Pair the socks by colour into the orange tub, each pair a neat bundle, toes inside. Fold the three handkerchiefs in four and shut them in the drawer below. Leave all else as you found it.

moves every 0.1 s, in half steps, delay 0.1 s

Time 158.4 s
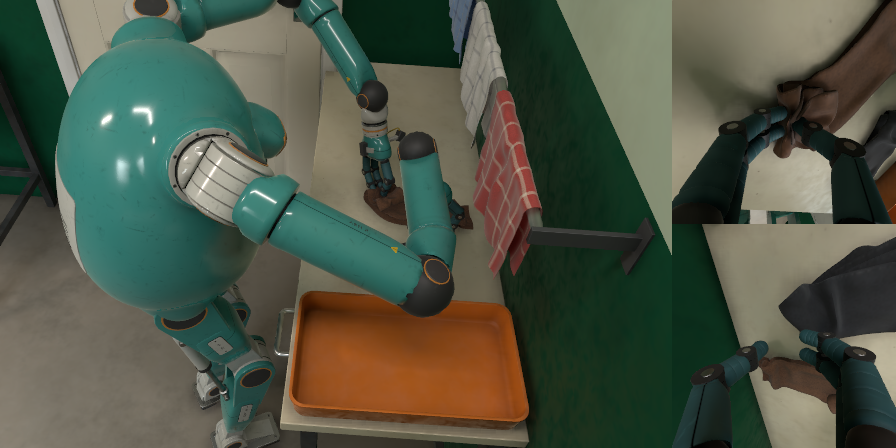C546 R566721462534594504406534510034t500474645i512525647m488525647e541671385 L538739512515596475548471417005t500517646i512496648m488495647e483639565

Lt500488496i500509496m500508496
Lt500479491i500515492m500514493
Lt500475488i500518490m500517491
hold
Lt500477489
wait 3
L499498498501496502500
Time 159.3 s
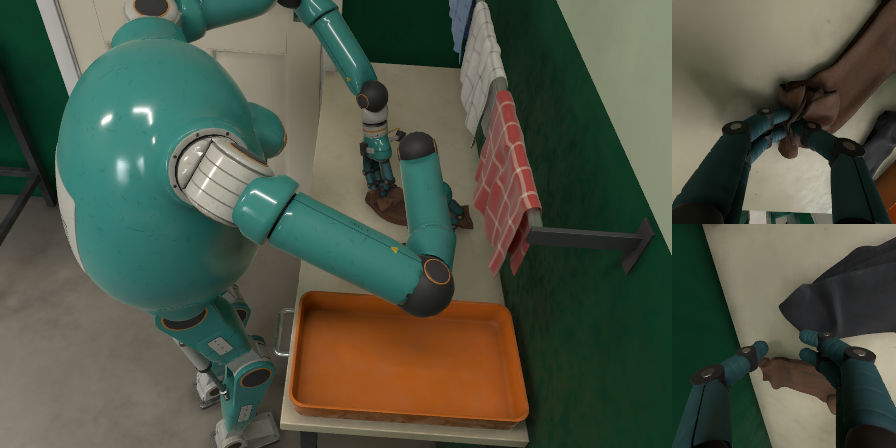C546 R566721461534594504406534510034t500474645i512525647m488525647e541671385 L538740512515596475548471417001t500515645i512498647m488497646e483639565

L501490496503494503500
L502480494505492504500
L504474493507490506500
L507472491507490506500e515470477
L507474489507490506500
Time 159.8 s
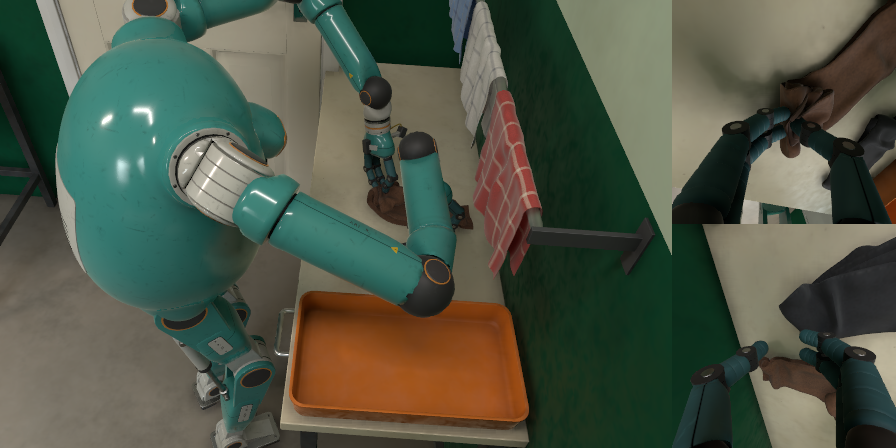C546 R567721461534594504406534510034t500474645i512525647m488525647e541671385 L539734510513597480556476420000t500515645i512498647m488497646e485633561

L508478486509486507500
L513480485508480508500
L514482481508478508500
L517482478508478508500
L517484478508478508500
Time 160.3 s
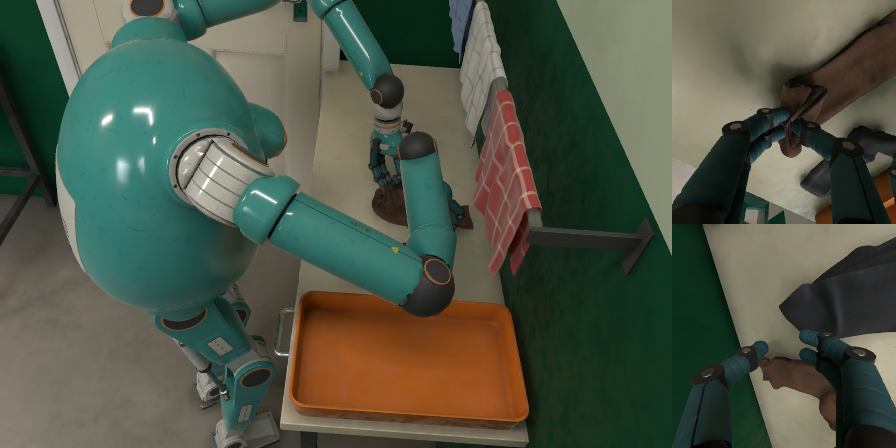C546 R567721462534594504406534510034t500474645i512525647m488525647e541671385 L542728506509599490571487430000t500515645i512498647m488497646e490629552

L518488478508478508500
L520492481509478507500
L519496483507476506500
L518502486504476507500
L520504487504476507500
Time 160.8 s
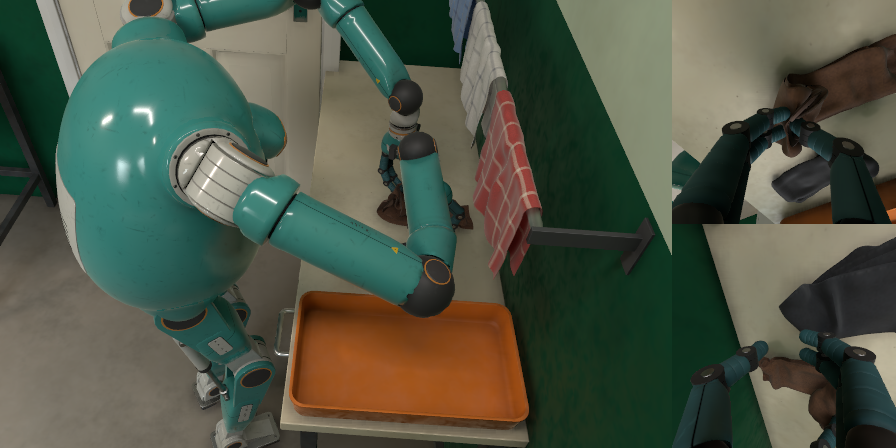C546 R567721461534594504406534510034t500474645i512525647m488525647e541671385 L547726501503600498585496447000t500514645i512498647m488497646e494630541

L524506490505476505500
L523508492503476505500
L521510493502476507500
L522512494503476505500
L522514494503480505500
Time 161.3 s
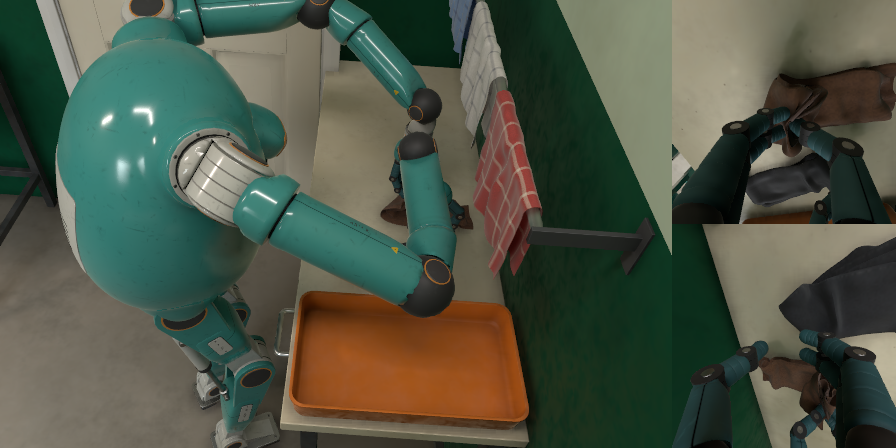C546 R567721462534594504406534510034t500474645i512525647m488525647e541671385 L554729499497600501595503468000t500514645i512498647m488497646e497636532

L518518497501486504500
L515520498501488502500
L513520499501490502500
L511516499501492502500
L507512498
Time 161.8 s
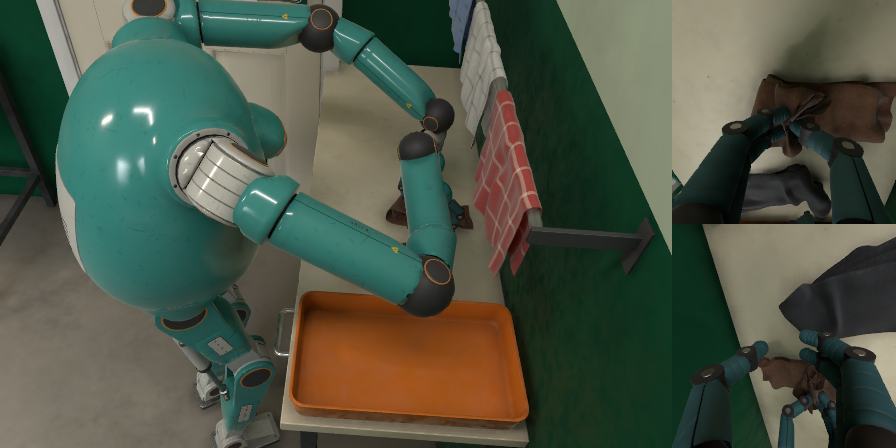C546 R567721461534594504406534510034t500474645i512525647m488525647e541671385 L558734498493600501598507480000t500514645i512498647m488497646e499645524

L502508499500498500500
hold
hold
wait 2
L501500502
L501502502
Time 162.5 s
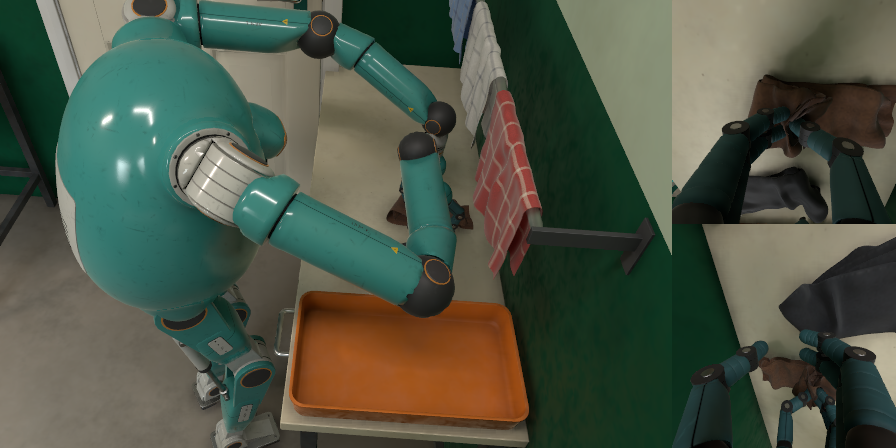C546 R567721461534594504406534510034t500474645i512525647m488525647e541671385 L558734498493600501598507480000t500514645i512498647m488497646e499646524

hold
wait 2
L500498500t500482491i500514492m500513493
L500496500t500492496i500500497m500500497
Lt500505500i500484500m500485500
Lt500510501i500480500m500482501
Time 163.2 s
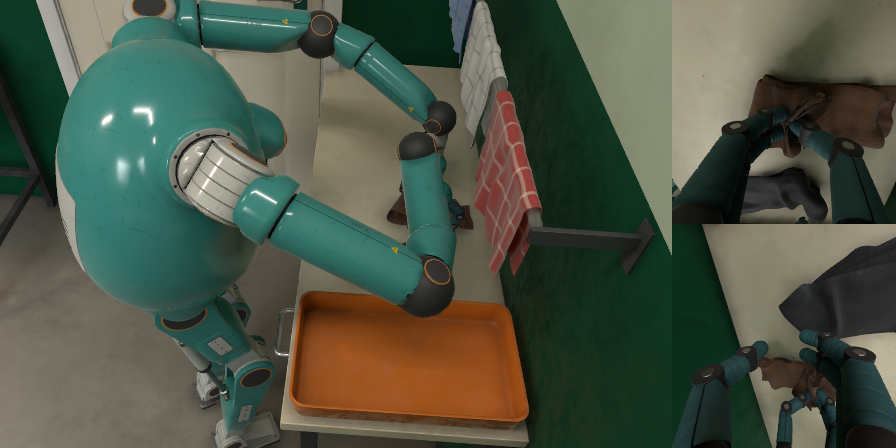C546 R567721461534594504406534510034t500474645i512525647m488525647e541671385 L558734498493600501598507480001t500513644i512496646m488494646e499645524

Lt500512501i500480500m500482501
Lt500507501i500490501m500490501
Li500497500m500497500
hold
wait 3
L500486500t500505500i500495500m500495500
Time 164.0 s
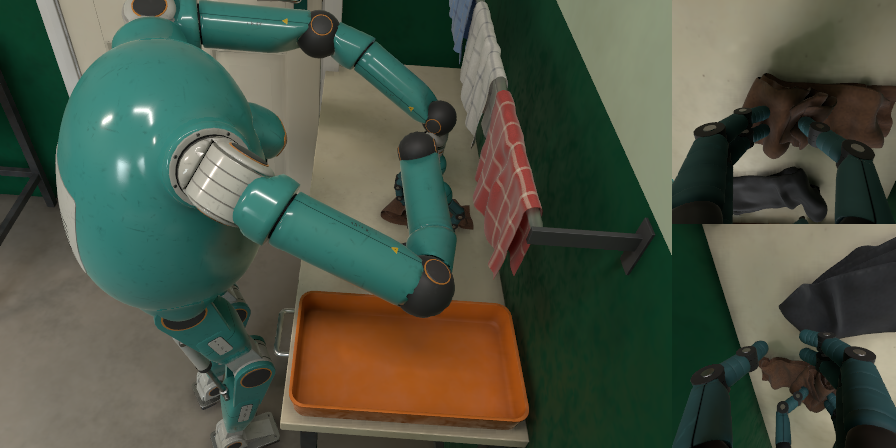C546 R567721461534594504406534510034t500474645i512525647m488525647e541671385 L558734498493600501598507480031t500525646i512477646m488477647e499645524

R500500500499500502500 L498468499501500498500
R499498502 L497456503499500496500
R497498503501502502500 L495454505497502495500t500501500
R494500507499502504500 L493460511499508498500
R493500511496502505500 L489472518499516498500
